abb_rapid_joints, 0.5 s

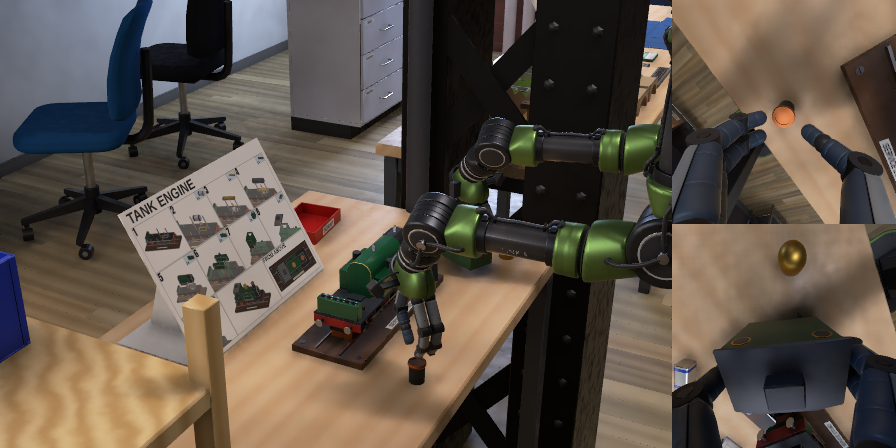R joints -6 1 86 -25 -54 -138, 526 -215 915, -1 0 -100, -89 45 1, 84, tips 0 -51 145, 12 51 147, -12 51 147. L joints 1 -7 96 21 -65 137, 449 204 922, -11 8 -99, 79 -59 -14, 37, tips 0 28 145, 12 -27 146, -12 -27 147. Torso joints 830. Base. Camera -81 1423 1756, 44 -79 -42, -88 -48 -2
T_ROB_R: MoveAbsJ [-5.8,1.0,85.6,-25.4,-54.5,-138.4], vmax, fine, tool0;
T_ROB_R: g_MoveTo 84.2;
T_ROB_R: Set_thumb [0.0,-50.6,144.9];
T_ROB_R: Set_index [11.5,50.6,146.7];
T_ROB_R: Set_middle [-11.5,50.7,146.7];
T_ROB_L: MoveAbsJ [1.4,-6.7,96.0,21.5,-64.6,136.8], vmax, fine, tool0;
T_ROB_L: g_MoveTo 37.4;
T_ROB_L: Set_thumb [0.0,27.7,144.9];
T_ROB_L: Set_index [11.5,-27.1,146.3];
T_ROB_L: Set_middle [-11.5,-26.5,146.5];
Set_torso [829.8];
Set_base [0.0,0.0,0.0];

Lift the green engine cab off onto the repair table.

T_ROB_R: MoveAbsJ [-5.8,1.5,81.7,-26.7,-51.3,-136.4], vmax, fine, tool0;
T_ROB_R: g_MoveTo 69.5;
T_ROB_R: Set_thumb [0.0,-28.4,143.3];
T_ROB_R: Set_index [11.5,33.7,146.0];
T_ROB_R: Set_middle [-11.5,33.8,146.0];
T_ROB_L: MoveAbsJ [1.4,-6.6,96.0,21.5,-64.6,136.8], vmax, fine, tool0;
T_ROB_L: g_MoveTo 37.1;
T_ROB_L: Set_thumb [0.0,27.8,144.9];
T_ROB_L: Set_index [11.5,-26.5,146.2];
T_ROB_L: Set_middle [-11.5,-26.5,146.4];
